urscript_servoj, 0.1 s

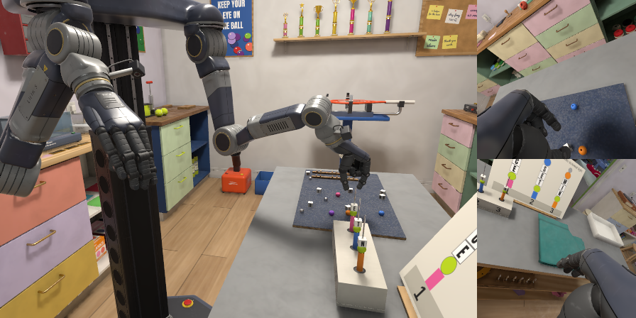R joints 83 29 -75 140 29 -104 18, 355 -240 250, 0 0 -100, 100 0 0, 96, tips 15 -12 123, 21 106 124, 4 106 125, -13 107 122, -28 104 102. L joints 3 22 2 85 -27 -81 46, 535 319 100, 0 0 -100, -61 -80 0, 13, tips 15 -27 125, 15 -67 126, 7 -44 74, -10 -40 66, -21 -39 59. Torso joints 667. Base. Camera 826 -493 412, -64 72 -28, 75 66 -2
servoj([1.4430, 0.5065, -1.3041, 2.4414, 0.5018, -1.8195, 0.3166]) # right
rq_move(0) # right
set_thumb([0.015, -0.012, 0.123]) # right
set_index([0.021, 0.106, 0.124]) # right
set_middle([0.004, 0.106, 0.125]) # right
set_ring([-0.013, 0.107, 0.122]) # right
set_little([-0.028, 0.104, 0.102]) # right
servoj([0.0465, 0.3786, 0.0392, 1.4885, -0.4795, -1.4132, 0.8010]) # left
rq_move(220) # left
set_thumb([0.015, -0.027, 0.125]) # left
set_index([0.015, -0.067, 0.126]) # left
set_middle([0.007, -0.044, 0.074]) # left
set_ring([-0.010, -0.040, 0.066]) # left
set_little([-0.021, -0.039, 0.059]) # left
set_torso([0.667])
set_base([0.000, 0.000, 0.0000])

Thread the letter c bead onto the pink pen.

servoj([1.4426, 0.5067, -1.3045, 2.4403, 0.5010, -1.8187, 0.3165]) # right
servoj([0.0733, 0.3220, 0.0585, 1.4591, -0.4925, -1.3367, 0.8415]) # left
set_middle([0.006, -0.044, 0.074]) # left
set_ring([-0.010, -0.040, 0.065]) # left
